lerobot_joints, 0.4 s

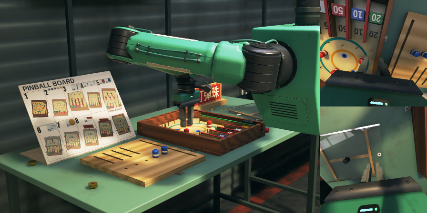R joints 84 72 -87 99 -92 88 -140, 556 -472 99, 0 0 -100, 22 98 0, 14. L joints 99 20 -110 108 93 -71 85, 500 20 67, 0 0 -100, 2 100 0, 32. Torso joints 605. Base. Camera -506 1270 519, 66 -72 -23, -74 -67 -2
{"right_j1.pos": 83.5, "right_j2.pos": 71.5, "right_j3.pos": -86.5, "right_j4.pos": 99.0, "right_j5.pos": -92.5, "right_j6.pos": 87.5, "right_j7.pos": -139.9, "right_grip.pos": 13, "left_j1.pos": 99.3, "left_j2.pos": 20.2, "left_j3.pos": -110.3, "left_j4.pos": 107.9, "left_j5.pos": 92.8, "left_j6.pos": -70.8, "left_j7.pos": 84.7, "left_grip.pos": 29, "t1.pos": 605.2, "forward.pos": 0.0, "left.pos": 0.0, "turn_left.pos": 0.0}

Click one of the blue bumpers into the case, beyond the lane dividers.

{"right_j1.pos": 83.6, "right_j2.pos": 71.6, "right_j3.pos": -86.5, "right_j4.pos": 98.9, "right_j5.pos": -92.4, "right_j6.pos": 87.7, "right_j7.pos": -140.0, "right_grip.pos": 13, "left_j1.pos": 101.4, "left_j2.pos": 37.4, "left_j3.pos": -115.1, "left_j4.pos": 118.8, "left_j5.pos": 89.2, "left_j6.pos": -69.9, "left_j7.pos": 78.5, "left_grip.pos": 29, "t1.pos": 603.5, "forward.pos": 0.0, "left.pos": 0.0, "turn_left.pos": 0.0}
